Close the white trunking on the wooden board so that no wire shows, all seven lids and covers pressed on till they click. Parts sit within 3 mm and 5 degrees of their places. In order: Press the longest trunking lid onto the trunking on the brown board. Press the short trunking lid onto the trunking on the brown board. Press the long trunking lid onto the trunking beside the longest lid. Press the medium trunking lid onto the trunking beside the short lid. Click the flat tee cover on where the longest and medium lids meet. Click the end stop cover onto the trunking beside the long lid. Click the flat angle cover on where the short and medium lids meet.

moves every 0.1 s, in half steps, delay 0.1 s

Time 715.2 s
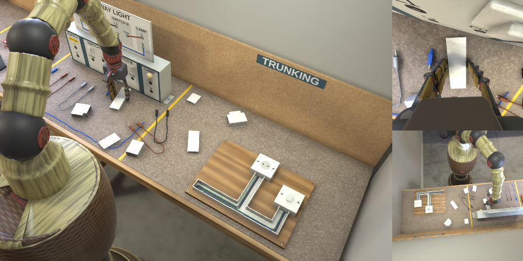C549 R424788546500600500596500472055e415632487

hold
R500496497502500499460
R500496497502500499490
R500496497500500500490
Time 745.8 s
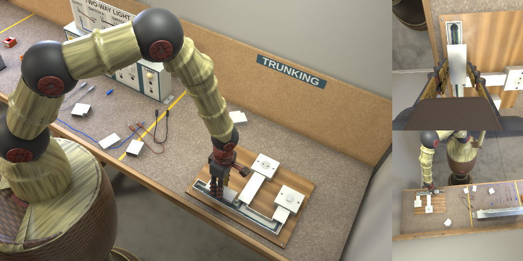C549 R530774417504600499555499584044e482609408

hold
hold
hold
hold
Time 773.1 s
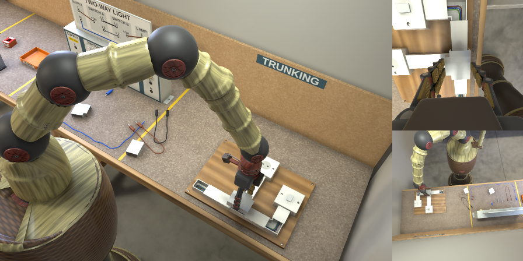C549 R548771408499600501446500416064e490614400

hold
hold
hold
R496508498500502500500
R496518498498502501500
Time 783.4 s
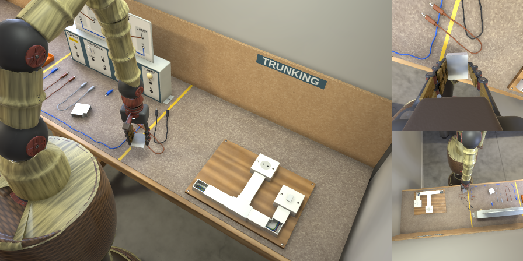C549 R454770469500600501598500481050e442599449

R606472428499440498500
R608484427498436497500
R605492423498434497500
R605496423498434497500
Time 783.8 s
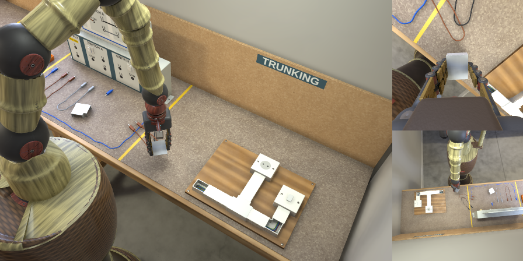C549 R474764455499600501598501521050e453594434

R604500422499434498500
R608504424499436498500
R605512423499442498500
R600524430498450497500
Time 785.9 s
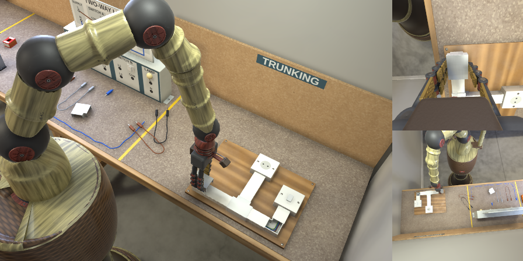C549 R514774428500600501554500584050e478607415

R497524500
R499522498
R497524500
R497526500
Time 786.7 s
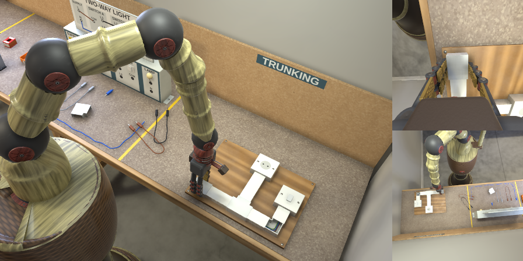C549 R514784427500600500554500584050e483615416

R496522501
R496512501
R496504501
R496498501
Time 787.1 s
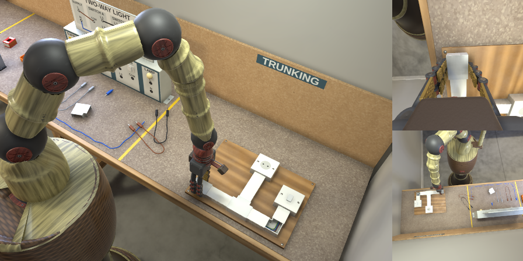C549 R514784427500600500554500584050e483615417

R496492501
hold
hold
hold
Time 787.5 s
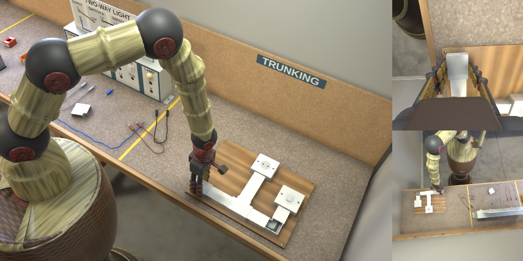C549 R514784427500600500554500584050e482615417

R496494501500500500515
R496496501
R496498501
hold
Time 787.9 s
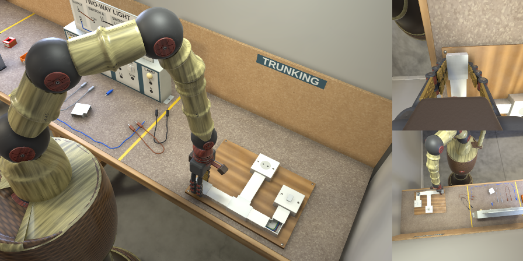C549 R514784427500600500554500584050e482615417

hold
hold
R499496498
hold
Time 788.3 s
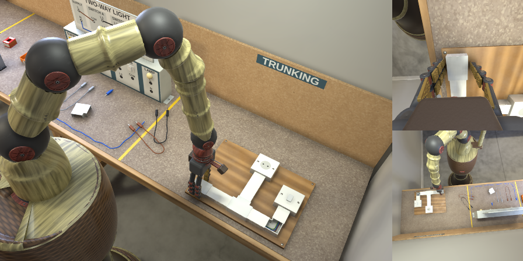C549 R513784428500600500554500584065e482615417

hold
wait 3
R496496498
hold
R496496498
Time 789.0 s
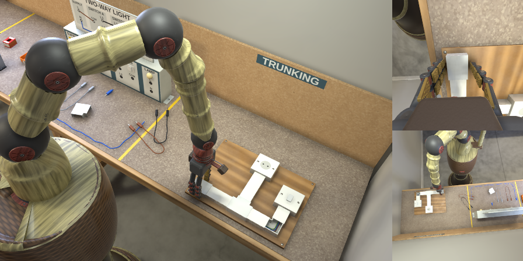C549 R514784427500600500554500584065e482615417

hold
hold
R496478501500500500522
R494456502
R480424513502498499500
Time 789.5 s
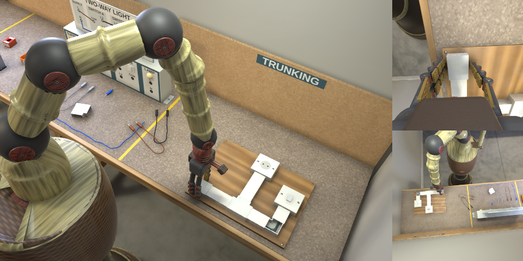C549 R513783427500600500554500584065e482614416

R458410528
R430416550500496500500
R409438566500494500500
R395462577498492501500
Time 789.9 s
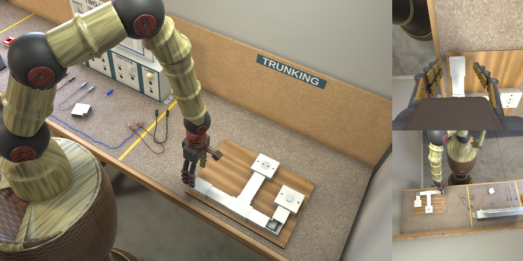C549 R506767432501600500553499585084e470600418

R395476579500492503500
R390488580501490502500
R390494580501490502500
R388498577501490502500
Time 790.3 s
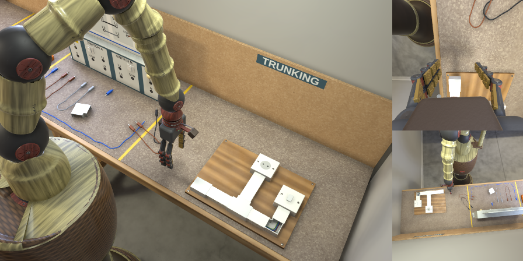C549 R486762448501600500548500588087e457594428

R389498579501490502500
R389498579502488503500
R389498579502488503500
R389498579502490503500
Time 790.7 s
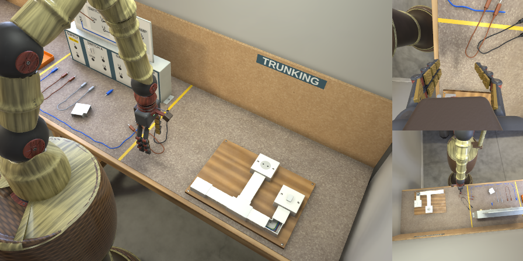C549 R465762463502600499542500591087e443593440

R389500579501490502500
R389498579501488502500
R391498578502488503500
R392498579502488503500
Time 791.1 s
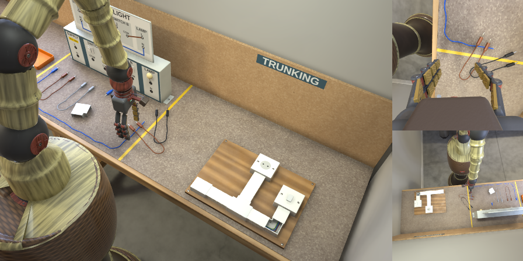C549 R443762479502600499535500594087e428593450

R392500576502490503500
R391498578502490503500
R391498578502490503500
R391498578500490503500
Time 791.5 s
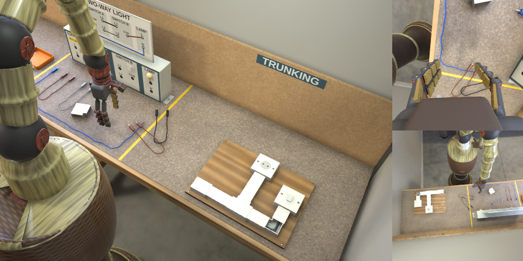C549 R422762495502600500528500596087e413595457

R391500578500490503500
R391504578501490502500
R392512576502492503500
R398524571502492503500
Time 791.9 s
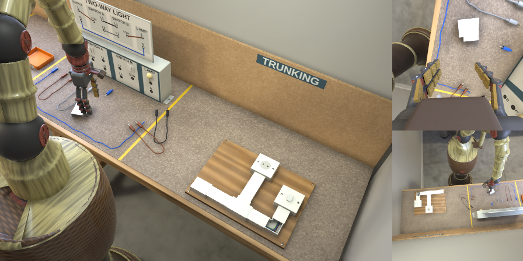C549 R401762511502600499522500598087e400599464

R409534566
R436538545501496502500
R466536521
R489522506
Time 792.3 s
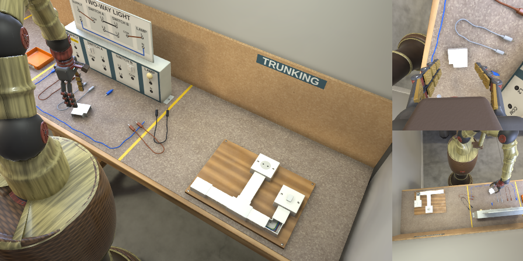C549 R383769524501600499518500598087e389608472

hold
hold
R499498496
hold
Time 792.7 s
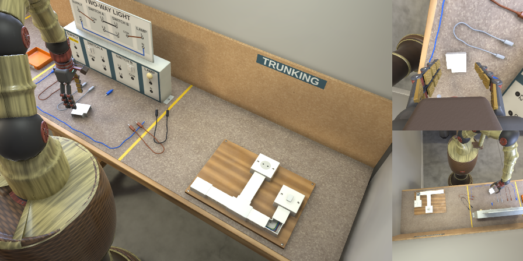C549 R382772525501600500518500598087e388611474

hold
hold
R504496495
hold
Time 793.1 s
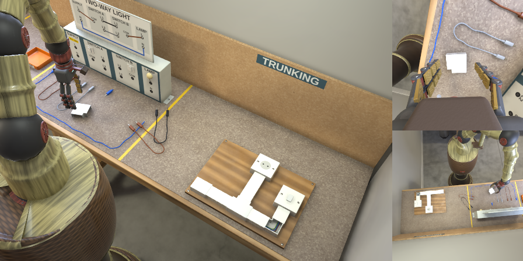C549 R381772525501600500518500598087e388611474

hold
hold
hold
R504522495501500502488
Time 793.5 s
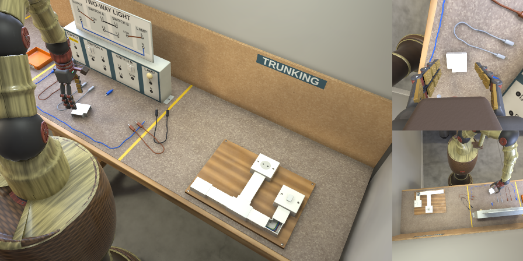C549 R382772525501600500518500598087e388611474

R505544491
R507556489
R502544496
R500530497
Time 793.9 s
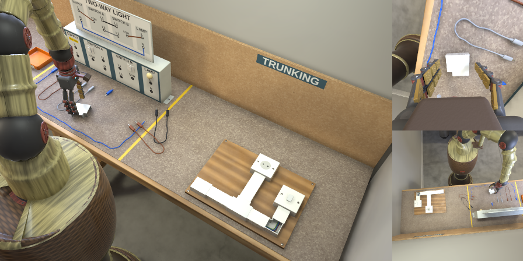C549 R383781524500600500518500598087e389616477

R499518496
R500506497
hold
hold
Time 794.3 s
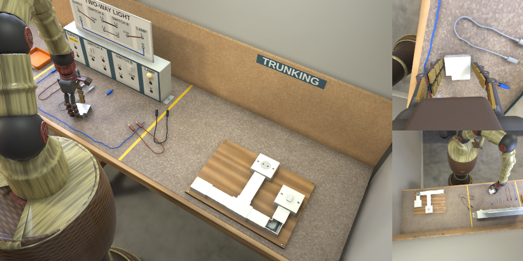C549 R383785524500600500518500598075e388620479

R500496497500500500460
R500496497500500500460
R500496497500500500460
hold
R500496497500500500460
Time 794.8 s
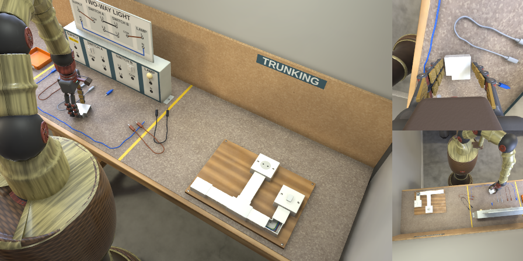C549 R383785524500600500518500598070e388620479

R500496497500500500460
R500496497500500500490
R500496497500500500490
R500496497500500500490
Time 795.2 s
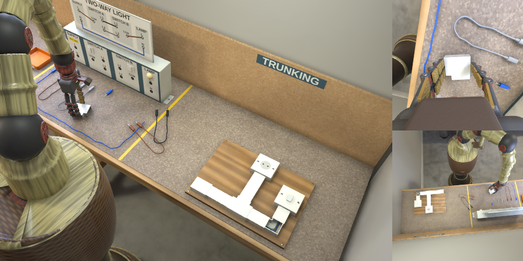C549 R383785524500600500518500598065e388620479

hold
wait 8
R500476497
R504454495
R519420485501510502500
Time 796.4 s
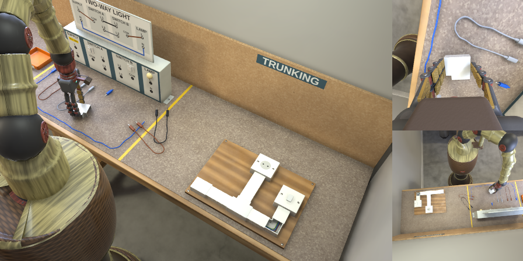C549 R383784524500600500518500598064e388619479

R541404468500522500500
R570406450500532500500
R592430433500536500500
R606456425498542501500
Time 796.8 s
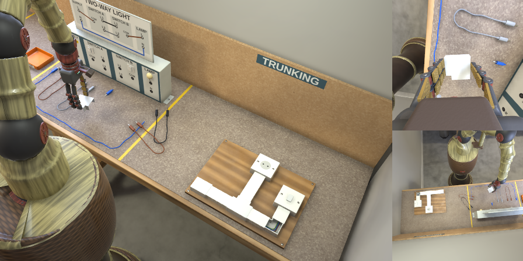C549 R392765517500600501533499594064e394604469

R612474423497546500500
R614486422497550500500
R613494420499552498500
R613498417499556498500
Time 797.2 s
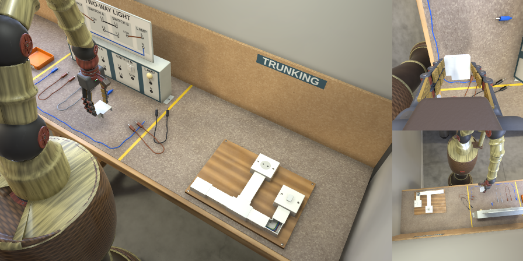C549 R414761502498600501561500579064e408596460

R615498416499558498500
R616498418499562498500
R616498418499564498500
R616498418498566497500
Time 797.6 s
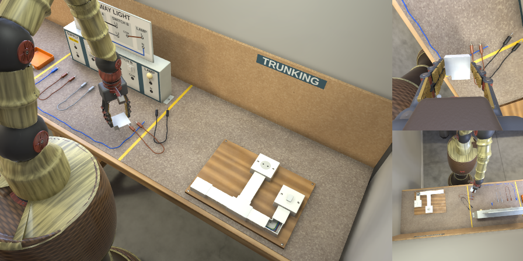C549 R433761488499600501585501553064e422593452

R616498418498566497500
R614498419499568498500
R613498417497568500500
R615500416497570500500
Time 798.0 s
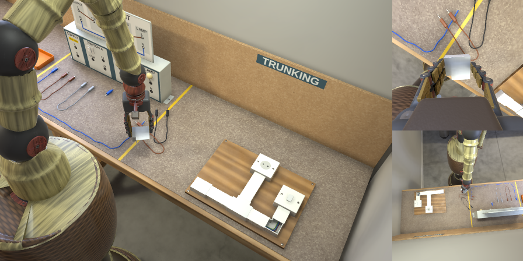C549 R458761471499600501600501505064e437593443

R615500416499570498500
R616498418499572498500
R616498418499572498500
R615498416497570500500
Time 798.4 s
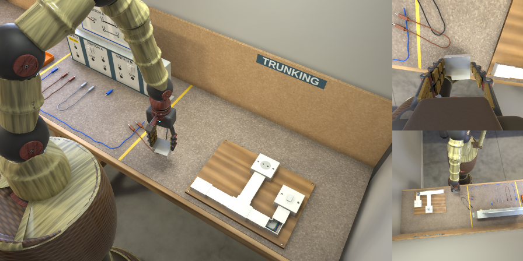C549 R481761455499600501591502458064e451593432

R615498416496570498500
R613498417496570498500
R614498419499568498500
R614498419499568498500
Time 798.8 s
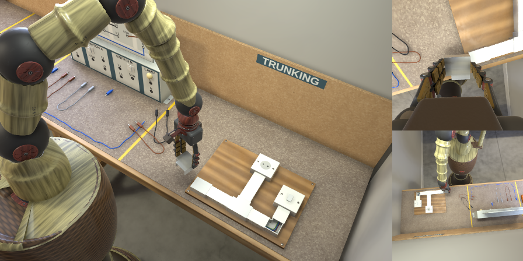C549 R503761439499600500561501421064e463596421

R614498419499566498500
R611498418499564498500
R610498420499562498500
R610496420497560500500
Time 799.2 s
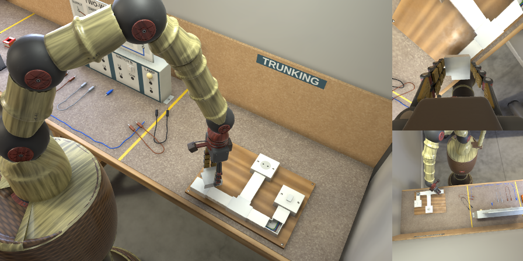C549 R526761424499600501521501402064e474600410

R613498420497558500500
R613498420499554498500
R610500420498550497500
R610502420498548497500
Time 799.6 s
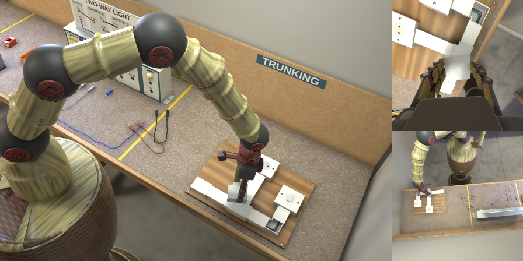C549 R548761408498600501482501402064e484608400

R608510421499544498500
R603522427499540498500
R591534434499534498500
R561540455498524497500
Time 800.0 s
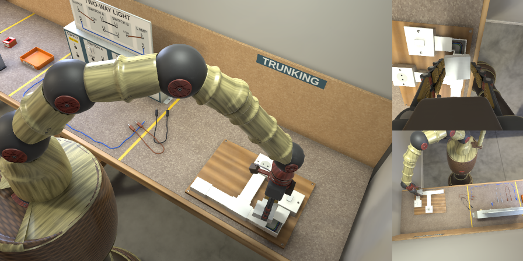C549 R570764393498600500454499411064e494619392

R532536475499514496500
R507520492
R499504498500502497500
hold
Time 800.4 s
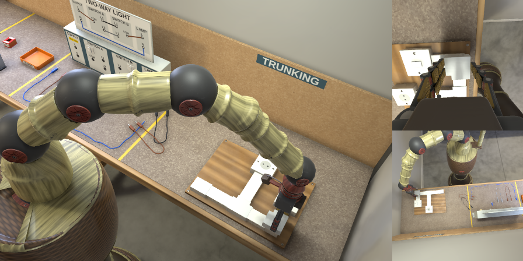C549 R577771388499600500446500416064e499629388

hold
hold
hold
hold
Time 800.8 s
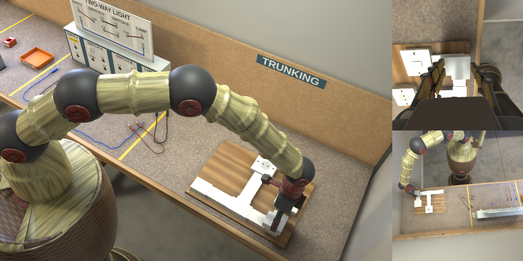C549 R577771388500600500446500416064e500629388

R494496502
hold
R494496502
hold
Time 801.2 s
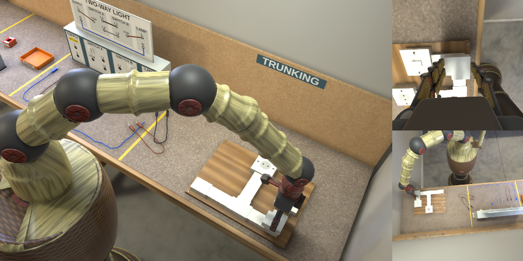C549 R576771389500600500446500416064e500629388

hold
Re516506501
hold
hold
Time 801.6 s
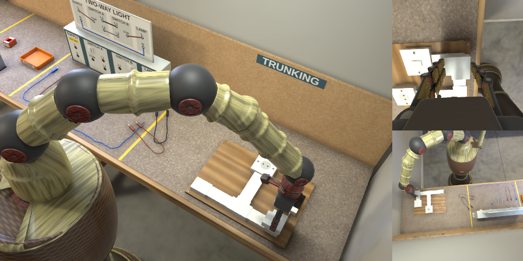C549 R576771389500600500446500416064e500629388

R498508501500500503500
R501518504
R500524503
R498522501
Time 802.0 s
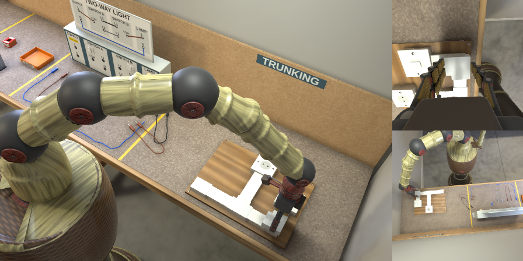C549 R577773389498600500446499416064e501631389

R497522500
R497522500
R497518500
R497510500500500500510
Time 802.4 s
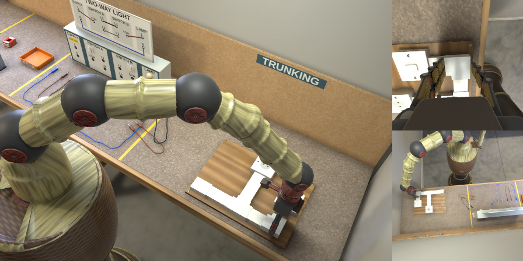C549 R577779389498600500446499416064e503635389

R497502500500500500509
hold
hold
hold
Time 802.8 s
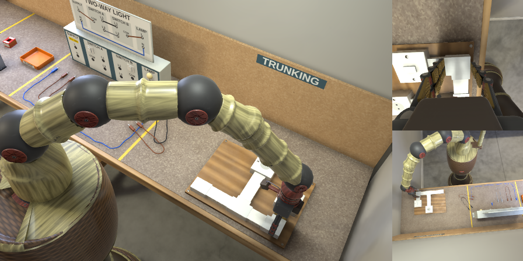C549 R577781389498600500446499416065e503637389

hold
hold
R497488500
R497482500
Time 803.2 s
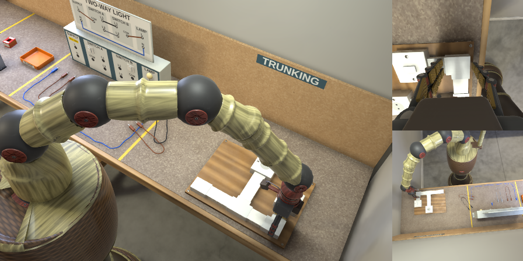C549 R577780389498600500446499416074e503637389

R497480500
hold
hold
hold
